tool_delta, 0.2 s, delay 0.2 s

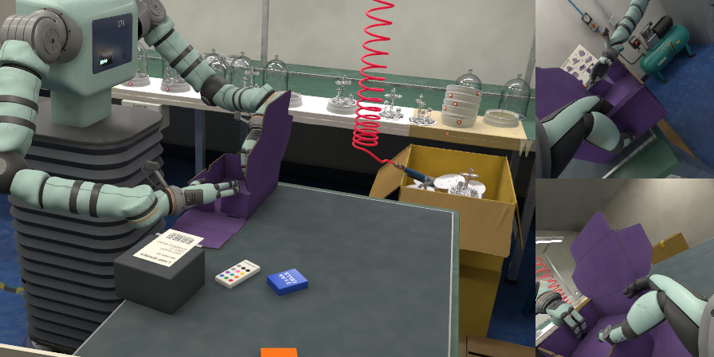R -93 517 1172, 33 16 93, 94 -12 -31, 67, tips 18 1 105, 17 80 105, 6 81 105. L -29 563 1356, -2 100 -8, 24 8 97, 4, tips 12 -33 102, 17 -48 104, 4 -50 103. Base. Camera 1416, 2 39 92, 100 -4 0

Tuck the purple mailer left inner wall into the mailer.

R495501501500500500501t495499500i500500500m498499500 L498501508499500500505t500503500i498497500m500497500 B500500500
